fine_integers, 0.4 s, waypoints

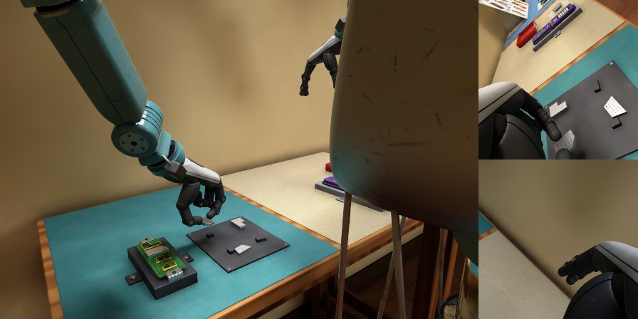R 492 -285 267, 0 0 -100, 100 0 0, 96, tips 15 -12 123, 21 106 124, 4 106 125. L 427 118 50, 2 0 -100, -21 98 -1, 6, tips 18 -31 107, 18 -60 108, 7 -45 63. Base. Camera -50 381 318, 78 -57 -26, -60 -80 -3
49163,-28539,26651,22212,22210,-5,9600,1502,-1201,12308,2122,10562,12426,403,10631,12533,42703,11812,5006,-3374,31081,-98,585,1803,-3143,10694,1799,-5986,10847,658,-4470,6299,0,0,0

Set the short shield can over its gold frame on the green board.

49135,-28476,26628,22210,22215,-7,9600,1500,-1198,12309,2123,10560,12426,402,10630,12534,40233,15620,5292,7755,30449,-43,0,1796,-3595,10403,1910,-5332,10531,660,-4480,6302,-10,11,0
